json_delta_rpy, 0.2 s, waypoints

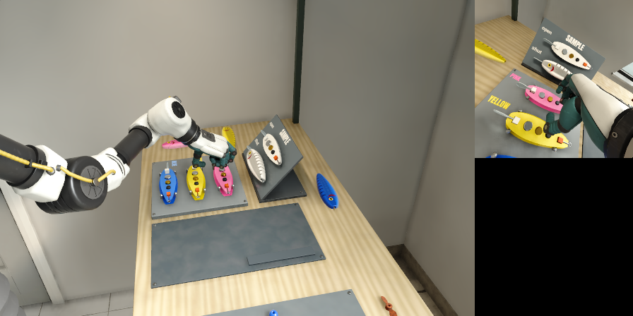R 551 -478 57, 17 4 -98, 24 -97 0, 30, tips 16 16 108, 16 78 108, 6 43 74, -10 40 66, -21 39 60. Base. Camera -338 -632 646, 84 8 -53, 8 -100 -4

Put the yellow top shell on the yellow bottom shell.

{"arm": {"position": {"x": -1.0, "y": 0.3, "z": 0.5}, "grip": 0.32, "thumb": {"thumb_x": 0.0, "thumb_y": -0.6, "thumb_z": -0.3}, "index": {"index_x": 0.0, "index_y": 0.4, "index_z": 0.1}, "middle": {"middle_x": -0.1, "middle_y": 0.1, "middle_z": -0.2}, "ring": {"ring_x": -0.4, "ring_y": -0.3, "ring_z": 0.0}, "little": {"little_x": 0.2, "little_y": 0.0, "little_z": 0.4}}, "base": {"forward": 2.2, "left": 0.0, "turn_left": 0.0}}
